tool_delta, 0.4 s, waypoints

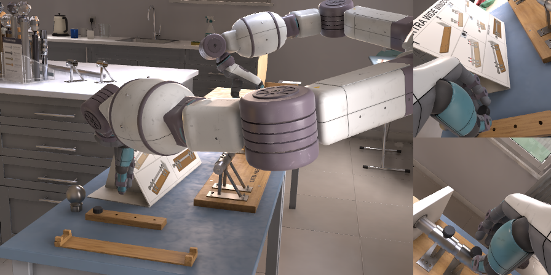R 157 365 1776, 7 100 0, 99 -7 -8, 29, tips 21 33 154, 34 83 154, 9 83 154. L -193 446 1216, -1 100 6, 6 6 -100, 16, tips 22 -39 153, 34 -75 154, 9 -76 154. Base. Camera 533, 1 26 97, 100 -3 0

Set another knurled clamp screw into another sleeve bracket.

R500500500500500501499t500500500i500500500m500500500 L539480456501497449486t501494498i499504499m500503499 B500500500
